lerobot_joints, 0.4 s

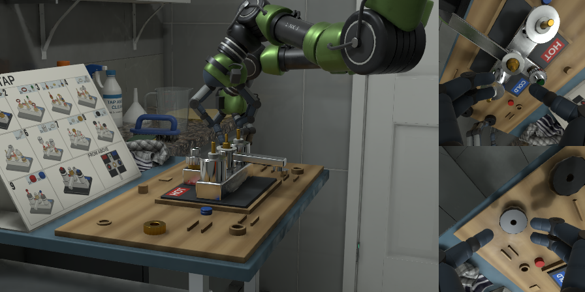R joints 3 7 79 -22 -51 -144, 565 -279 50, 0 0 -100, -86 51 0, 49, tips 0 -34 131, 12 33 132, -12 33 132. L joints -39 9 93 -37 -87 -114, 485 -18 150, -1 0 -100, 86 51 -1, 45, tips 0 32 130, 12 -30 130, -12 -30 131. Torso joints 821. Base. Camera 52 1174 379, 34 -92 -21, -94 -35 0
{"right_j1.pos": 3.1, "right_j2.pos": 7.0, "right_j3.pos": 79.2, "right_j4.pos": -21.9, "right_j5.pos": -51.4, "right_j6.pos": -144.2, "right_grip.pos": 39, "right_thumb_x.pos": 0.0, "right_thumb_y.pos": -33.8, "right_thumb_z.pos": 130.9, "right_index_x.pos": 11.5, "right_index_y.pos": 32.7, "right_index_z.pos": 132.3, "right_middle_x.pos": -11.5, "right_middle_y.pos": 32.7, "right_middle_z.pos": 132.1, "left_j1.pos": -38.5, "left_j2.pos": 9.2, "left_j3.pos": 93.1, "left_j4.pos": -36.8, "left_j5.pos": -86.9, "left_j6.pos": -114.0, "left_grip.pos": 36, "left_thumb_x.pos": 0.0, "left_thumb_y.pos": 31.7, "left_thumb_z.pos": 129.6, "left_index_x.pos": 11.5, "left_index_y.pos": -30.3, "left_index_z.pos": 130.4, "left_middle_x.pos": -11.5, "left_middle_y.pos": -30.3, "left_middle_z.pos": 130.7, "t1.pos": 821.0, "forward.pos": 0.0, "left.pos": 0.0, "turn_left.pos": 0.0}

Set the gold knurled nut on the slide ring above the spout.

{"right_j1.pos": 3.1, "right_j2.pos": 7.0, "right_j3.pos": 79.2, "right_j4.pos": -22.0, "right_j5.pos": -51.4, "right_j6.pos": -144.2, "right_grip.pos": 39, "right_thumb_x.pos": 0.0, "right_thumb_y.pos": -33.9, "right_thumb_z.pos": 130.8, "right_index_x.pos": 11.5, "right_index_y.pos": 31.9, "right_index_z.pos": 132.3, "right_middle_x.pos": -11.5, "right_middle_y.pos": 33.0, "right_middle_z.pos": 132.2, "left_j1.pos": -24.2, "left_j2.pos": 2.1, "left_j3.pos": 101.8, "left_j4.pos": -34.3, "left_j5.pos": -82.6, "left_j6.pos": -122.9, "left_grip.pos": 37, "left_thumb_x.pos": 0.0, "left_thumb_y.pos": 32.3, "left_thumb_z.pos": 129.5, "left_index_x.pos": 11.5, "left_index_y.pos": -31.1, "left_index_z.pos": 130.3, "left_middle_x.pos": -11.5, "left_middle_y.pos": -31.1, "left_middle_z.pos": 130.6, "t1.pos": 821.0, "forward.pos": -0.1, "left.pos": 0.1, "turn_left.pos": 0.0}
